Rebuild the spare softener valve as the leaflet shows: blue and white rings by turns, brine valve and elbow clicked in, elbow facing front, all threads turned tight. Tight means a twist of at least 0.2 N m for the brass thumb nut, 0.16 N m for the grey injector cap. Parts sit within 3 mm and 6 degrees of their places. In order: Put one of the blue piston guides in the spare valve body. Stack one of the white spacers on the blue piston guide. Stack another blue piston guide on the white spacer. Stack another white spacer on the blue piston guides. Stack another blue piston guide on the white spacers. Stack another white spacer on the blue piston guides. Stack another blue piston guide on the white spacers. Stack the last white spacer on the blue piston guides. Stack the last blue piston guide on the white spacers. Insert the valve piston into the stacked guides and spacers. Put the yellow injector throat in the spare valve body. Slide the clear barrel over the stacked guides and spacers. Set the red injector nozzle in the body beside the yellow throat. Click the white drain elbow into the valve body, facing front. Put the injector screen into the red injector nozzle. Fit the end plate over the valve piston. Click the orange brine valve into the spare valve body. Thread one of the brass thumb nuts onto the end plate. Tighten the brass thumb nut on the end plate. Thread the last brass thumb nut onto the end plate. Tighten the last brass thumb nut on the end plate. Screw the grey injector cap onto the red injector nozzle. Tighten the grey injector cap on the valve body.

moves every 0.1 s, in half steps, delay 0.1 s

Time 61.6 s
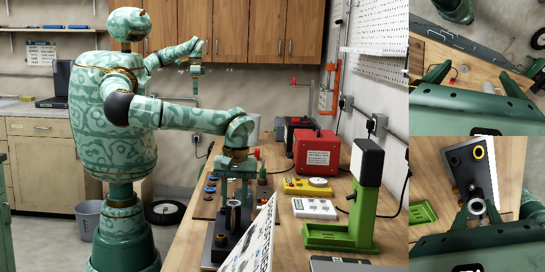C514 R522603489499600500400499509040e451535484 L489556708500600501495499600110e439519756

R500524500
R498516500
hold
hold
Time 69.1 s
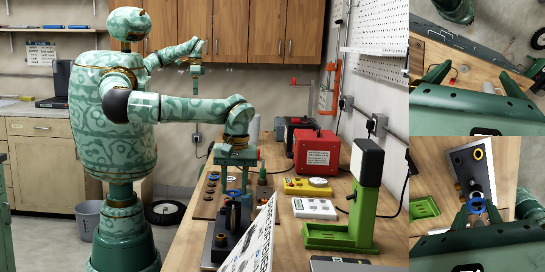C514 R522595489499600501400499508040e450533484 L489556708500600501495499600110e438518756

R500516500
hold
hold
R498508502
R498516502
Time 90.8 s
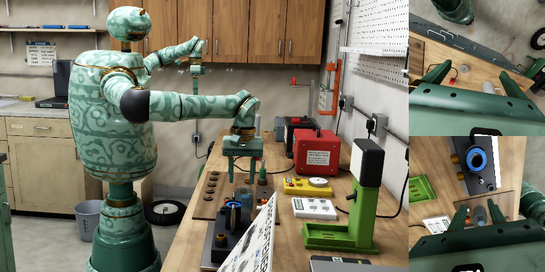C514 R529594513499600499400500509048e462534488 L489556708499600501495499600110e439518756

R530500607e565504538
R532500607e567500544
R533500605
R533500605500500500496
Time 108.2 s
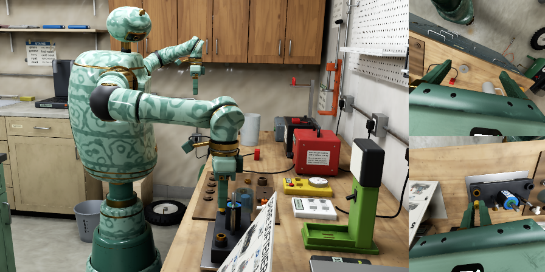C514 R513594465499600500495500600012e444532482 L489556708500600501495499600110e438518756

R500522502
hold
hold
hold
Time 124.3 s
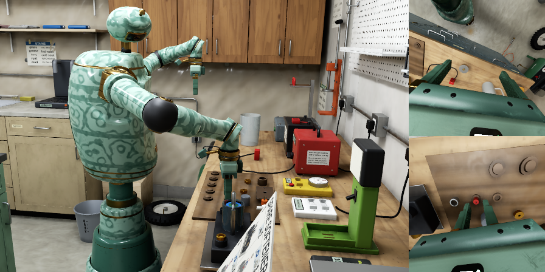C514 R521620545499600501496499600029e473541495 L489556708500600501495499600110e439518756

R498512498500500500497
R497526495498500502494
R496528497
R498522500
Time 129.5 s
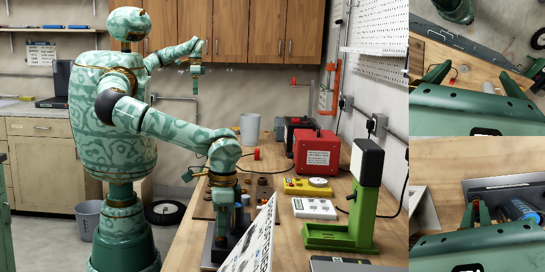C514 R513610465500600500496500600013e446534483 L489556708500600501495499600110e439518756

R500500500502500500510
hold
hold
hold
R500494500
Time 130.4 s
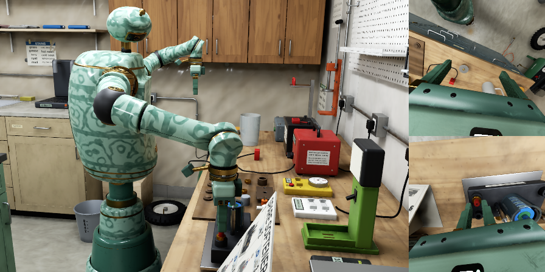C514 R513605465500600500496500600023e445534483 L489556708500600501495499600110e439518756

R509410520500506500500
R522420538500506500500
R536446561
R548474577500504502500
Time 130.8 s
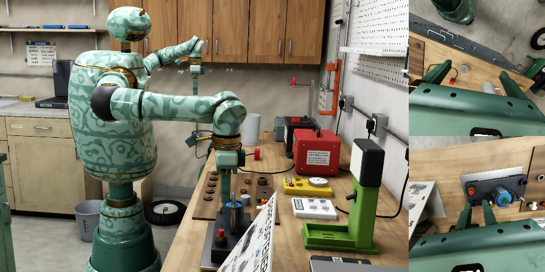C514 R516588471500600500500500600026e444531483 L489556708500600501495499600110e439518756

R554500588500506502500
R555516593500506500504
R553524592502504500500
R553524592502504500503e561504523
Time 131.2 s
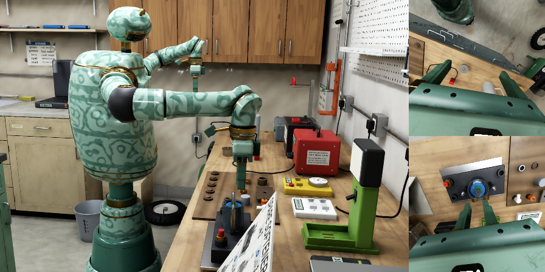C514 R527589490499600500503500600030e454532485 L489556708499600501495499600110e439518756

R555524593
R555524593500504498500
R553526592500504500500
R552532588500504500503
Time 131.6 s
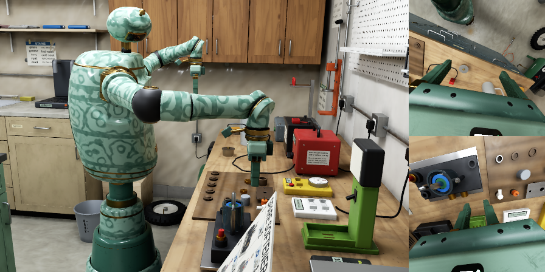C514 R539594509499600500506500600030e467534491 L489556708500600501495499600110e439518756

R549548580500504500500
R539564566502506498500
R525578543
R512576522500504498500
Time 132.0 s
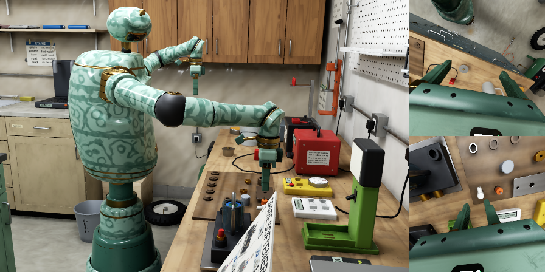C514 R549605525499600500510500600033e481539500 L489556708500600501495499600110e439518756

R505556509
R500532500
R500514498
hold
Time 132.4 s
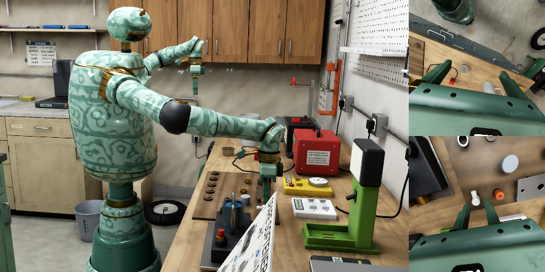C514 R549616527499600500511500599033e483544504 L489556708500600501495499600110e439518756

hold
R498498500
hold
R498502500
R496510499
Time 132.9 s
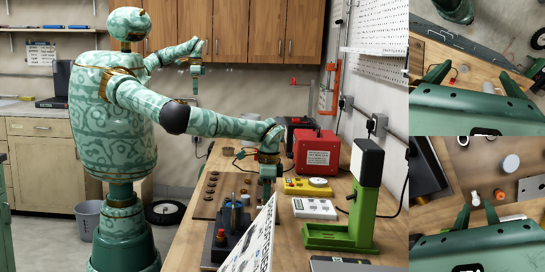C514 R550616527499600500511500599033e483544503 L489556708500600501495499600110e439518756

R496518497500502500497
R498528498
R498530500500500500500
R498522500
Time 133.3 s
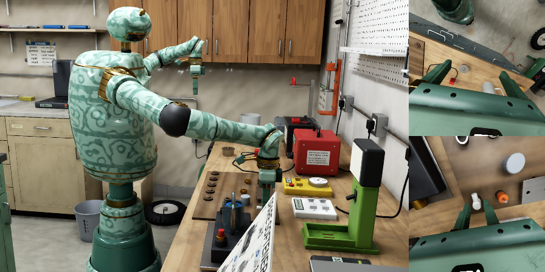C514 R549621526499600500512500599030e483546504 L489556708500600501495499600110e439518756

R498512500
hold
R500500500
R500498500500500500480
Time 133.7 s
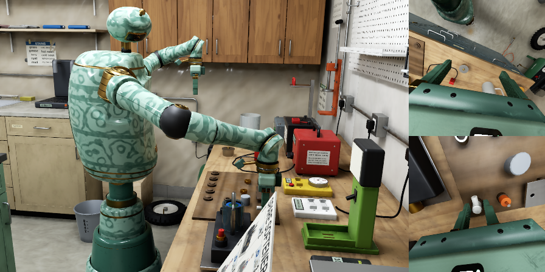C514 R549623526499600500512500599030e483548504 L489556708500600501495499600110e439518756

R500500500
hold
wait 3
R500488500
R498470500
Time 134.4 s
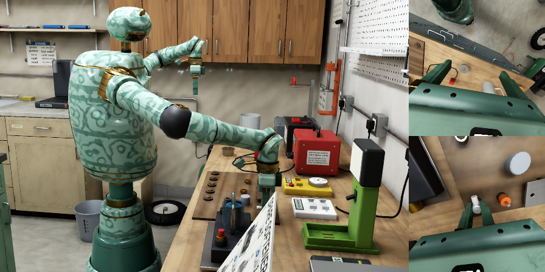C514 R549623526499600500512500599019e483548505 L489556708500600501495499600110e439518756

R494448497
R485432493
R464426484500498500500
R442432472
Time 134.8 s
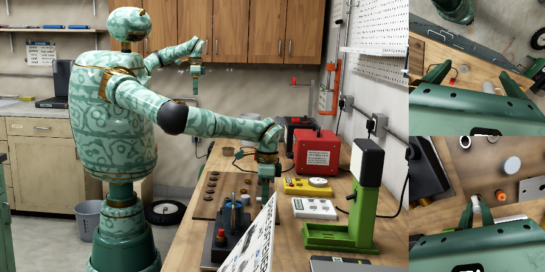C514 R548614526500600500512500599019e481543501 L489556708499600501495499600110e439518756

R420446460
R409460452
R407466451500498502500
R412470456
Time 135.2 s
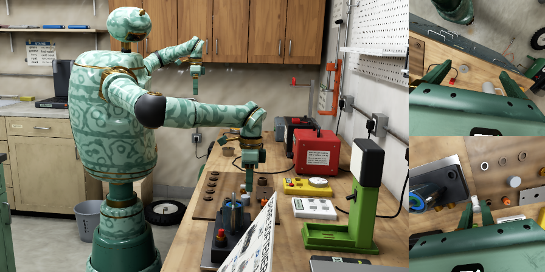C514 R533602518500600500511500599019e466537490 L489556708499600501495499600110e439518756

R427484465
R448502475
R472520485502498502500
R489526494
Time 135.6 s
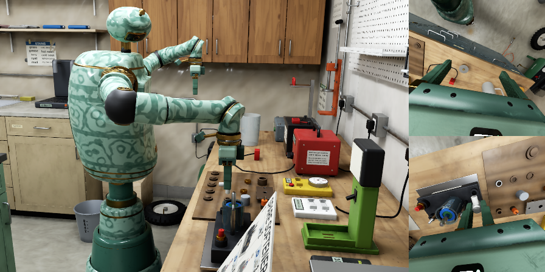C514 R518598511500600500510500600019e451534484 L489556708500600501495499600110e439518756

R496518497500500500500
hold
hold
hold
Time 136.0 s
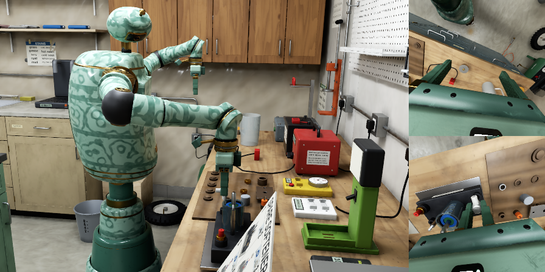C514 R516602510499600500509500600019e450534484 L489556708499600501495499600110e439518756

R500514500
R500528500
R500534500
R500532500
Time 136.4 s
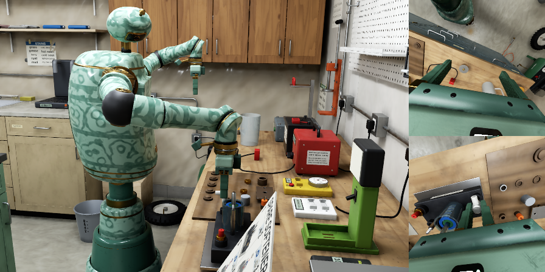C514 R516605510499600500509500600019e450535484 L489556708500600501495499600110e439518756

R500526500
R500518500
R498508500
hold
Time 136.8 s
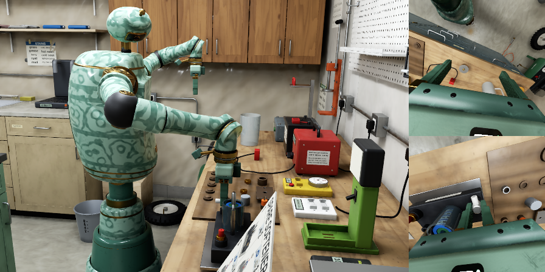C514 R516611510500600500509500600019e451536484 L489556708500600501495499600110e439518756

hold
hold
R500504500
R500510500
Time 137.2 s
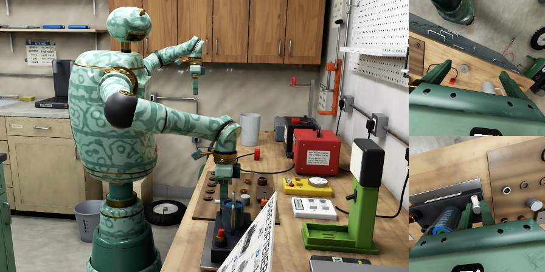C514 R516611510500600500509500600019e451536484 L489556708500600501495499600110e439518756

R500514500
R500514500
R500518500
R500522500
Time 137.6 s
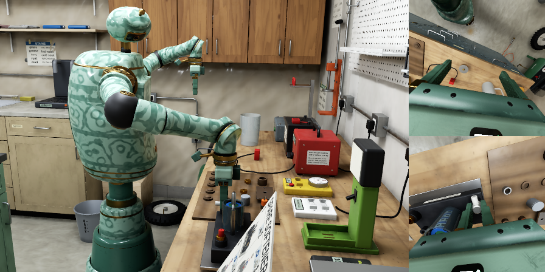C514 R516612510500600500509500600019e452537484 L489556708500600501495499600110e439518756

R500522500
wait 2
R500514500
R500508500
R500502500
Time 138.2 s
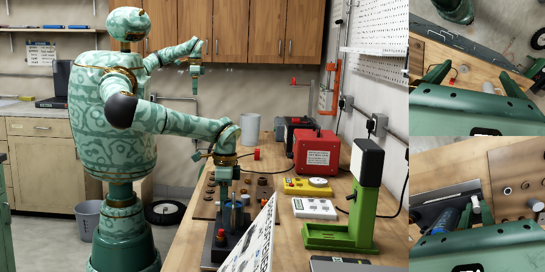C514 R516613510500600500509500600019e452537485 L489556708500600500495499600110e439519756

R500496500
R500494500
hold
hold
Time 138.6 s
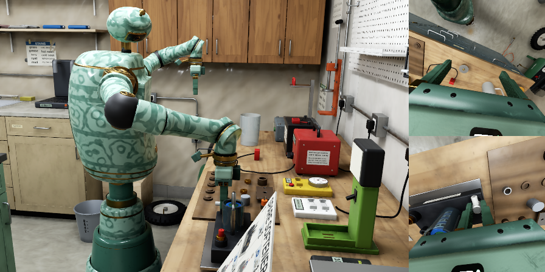C514 R516613510500600500509500600019e451537484 L489556708499600501495499600110e439519756

R500494500500500500510
hold
hold
hold
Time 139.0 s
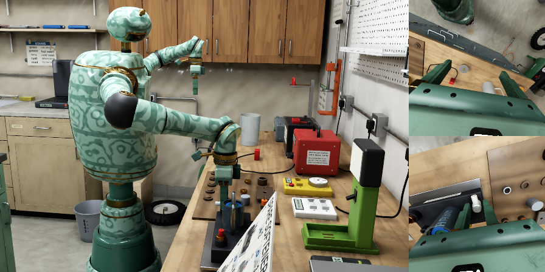C514 R516612510500600500509500600029e451537484 L489556708500600501495499600110e439518756

R500494500
R500480500
R499464504
R499452508
R500460522500500502503
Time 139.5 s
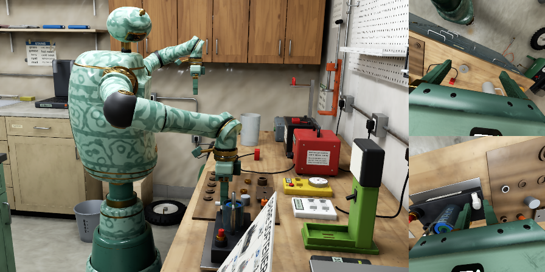C514 R516608510500600500509500600029e451536484 L489556708500600501495499600110e439518756

R505484541e523496506
R510514563e540504513
R513536579500498500500e552514519
R509556579500498500503e551522521
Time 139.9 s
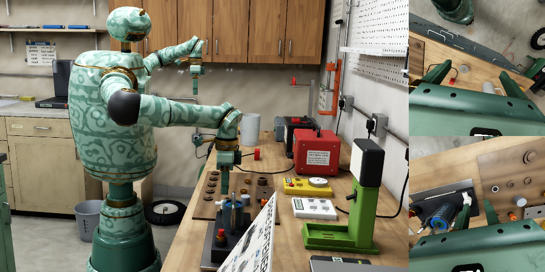C514 R517604518499600500509500600032e455535485 L489556708500600501495499600110e439518756

R506568560
R502566535
R502550513
R500530502
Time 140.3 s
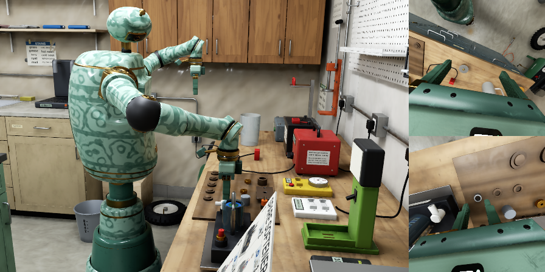C514 R519617531499600500509501600035e464540490 L489556708500600501495499600110e439519756

hold
hold
hold
R498506500
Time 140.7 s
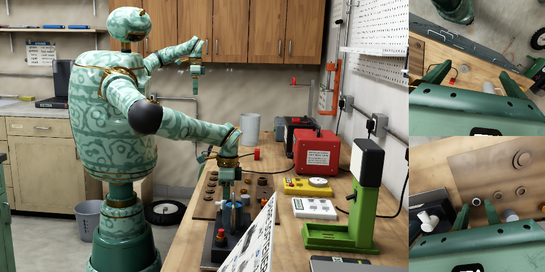C514 R519621531499600500509500600035e465542490 L489556708500600501495499600110e439518756

R498514500500500500496
R498522500
R498526500
R498522500
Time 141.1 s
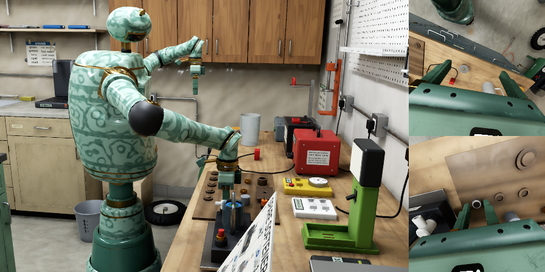C514 R519624531499600500509500600031e465543490 L489556708500600501495499600110e439519756

R500514500
hold
hold
R498498498500500500484
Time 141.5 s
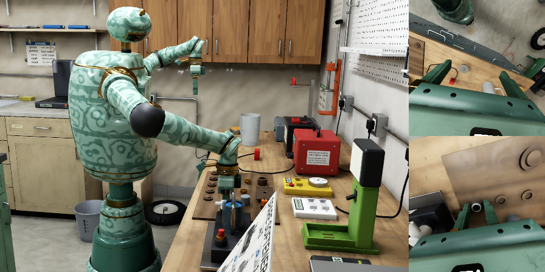C514 R519627531499600500509500600031e466544491 L489556708500600501495499600110e439519756

R498500498
hold
hold
R500500500500500500492
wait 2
R500486500
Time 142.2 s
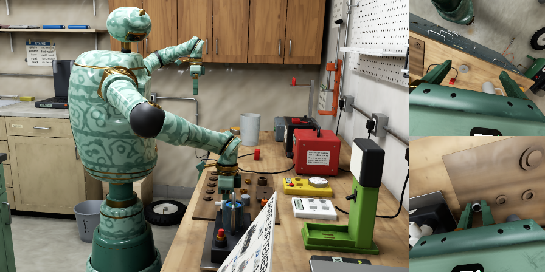C514 R519627531499600500508500600020e466544491 L489556708500600501495499600110e439519756

R500470500
R500442500
R498418500500498500500
R497398495500496500500
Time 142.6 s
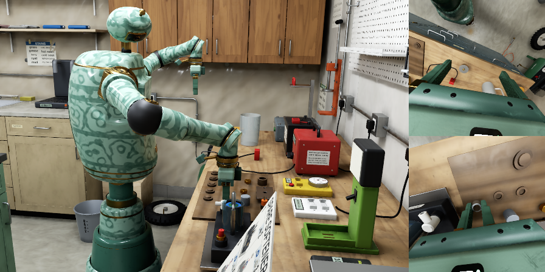C514 R519618531500600500508500600020e464542490 L489556708499600501495499600110e439519756

R496394487500496500500
R496398467500496500500
R493410444500496502500
R494430420500494502500
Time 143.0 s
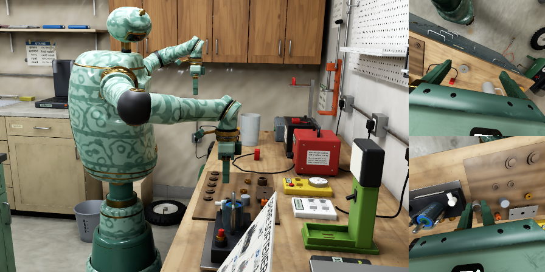C514 R518597526500600500505500600020e459535487 L489556708499600501495499600110e439519756

R492450403
R490470393500496502500
R488480390500496500500
R489484388500496500500
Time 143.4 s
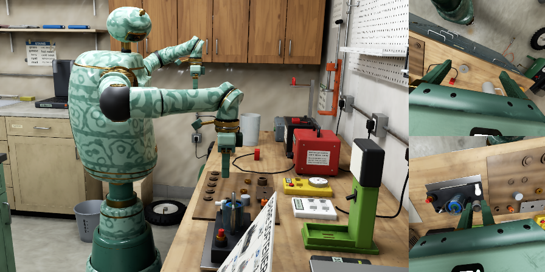C514 R516588506499600501502499600020e449532484 L489556708500600501495499600110e439519756

R489482388498496500500
R490484391
R490488393498498500500
R491506399498496500500
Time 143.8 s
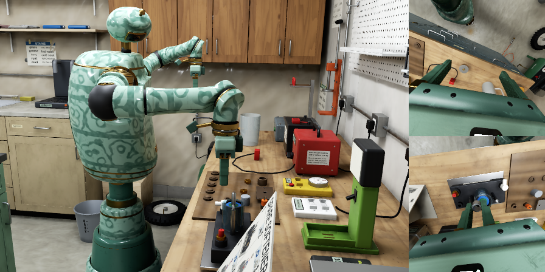C514 R514584482499600501500499600020e443531482 L489556708500600501495499600110e439519756

R493528413498496500500
R496552438498496500500
R498568463
R499560484
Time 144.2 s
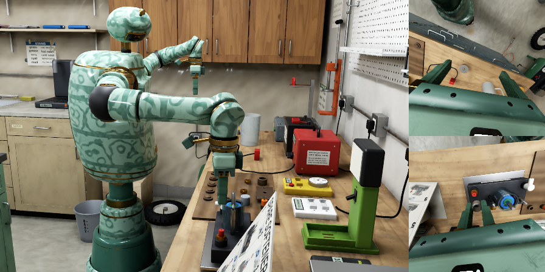C514 R513592466499600501497499600020e443532482 L489556708500600501495499600110e439519756

R501540496498498498500
R500520502
hold
hold
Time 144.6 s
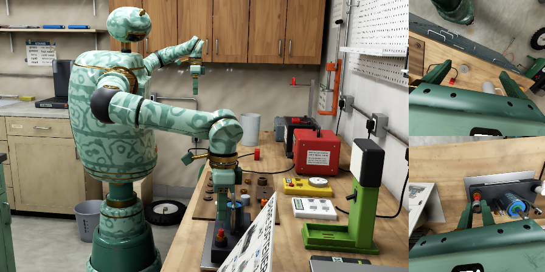C514 R513599465500600500496500600020e444533482 L489556708500600501495499600110e439519756

R500500500
R500502500
R500508500
R500518500
R500528502
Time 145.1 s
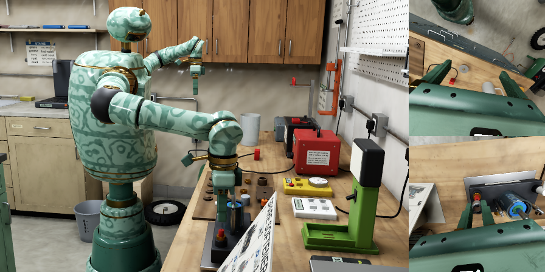C514 R513601465500600500496500600020e444533482 L489556708500600501495499600110e439519756

R500534502
R500528500
R500518500
R498516500
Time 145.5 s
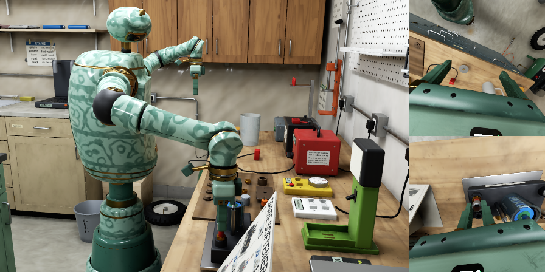C514 R513607465500600500496500600020e445534483 L489556708500600501495499600110e439519756

R498518500
R500516500500500502500
R500512500
R500506500
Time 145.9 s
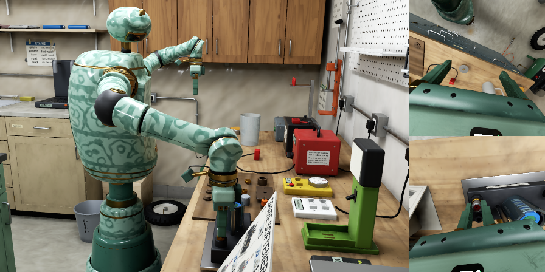C514 R513610465499600500496500600020e446535483 L489556708500600501495499600110e439519756

hold
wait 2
R500502500500500500510
hold
hold
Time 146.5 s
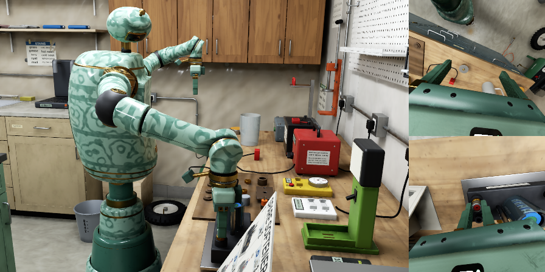C514 R513611465499600500496500600026e446535483 L489556708500600501495499600110e439519756

R498498500
R498490502
R498478502
R500456500500496500503
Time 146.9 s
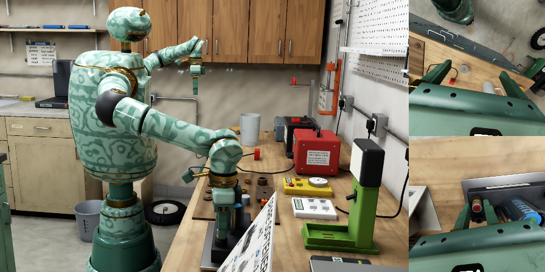C514 R513610465499600500496500600030e446535483 L489556708500600501495499600110e439519756

R500428500500486500500
R504412511500474500504
R508408524500466500500
R518424546500462500504
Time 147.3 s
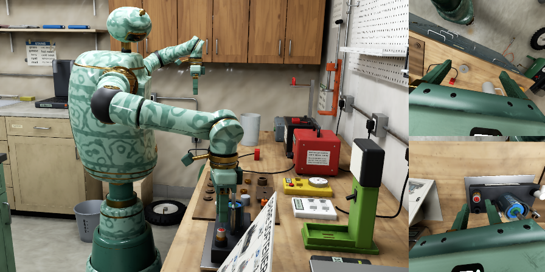C514 R513597466499600500486500599037e444533482 L489556708500600501495499600110e439518756

R527450568500462500500
R536480585500462502504
R541504594502466502500
R542520601502468500504
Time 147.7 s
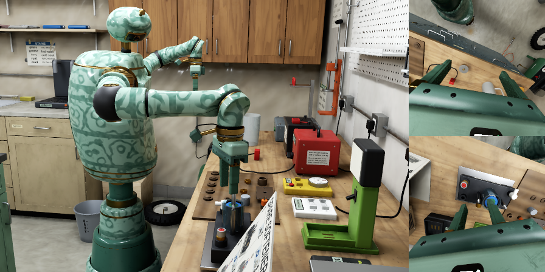C514 R519586479500600499459501591045e447532483 L489556708500600501495499600110e439518756

R541526602500468500500
R541526602500468500503
R542526601502470500500e559510522
R542526601502470500504
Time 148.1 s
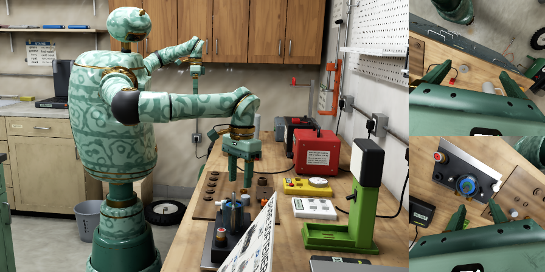C514 R528591500499600499439500579052e457535486 L489556708500600501495499600110e439518756

R542526601500470500500
R539526602500470500503
R539526602500470500500
R542526601500470498504
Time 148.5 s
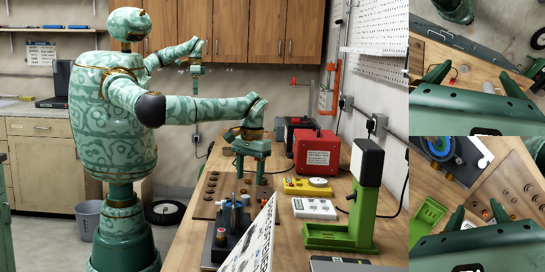C514 R536597522499600499423499564059e471538493 L489556708500600501495499600110e439519756

R542526601502468498500
R540526600502468500503
R540526600500470500500
R540528598500470498504
